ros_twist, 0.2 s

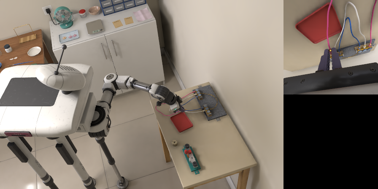R 669 256 104, 43 15 -89, -28 96 3, 8. Base. Camera 810 -920 1623, -20 64 -75, 98 12 -16

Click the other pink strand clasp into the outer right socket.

twist: {linear: {x: 0.236, y: 0.008, z: -0.123}, angular: {x: -0.04, y: -0.08, z: 0.23}}
gripper: {position: 0.000}
cmd_vel: {linear: {x: 0.000, y: 0.000}, angular: {z: 0.00}}
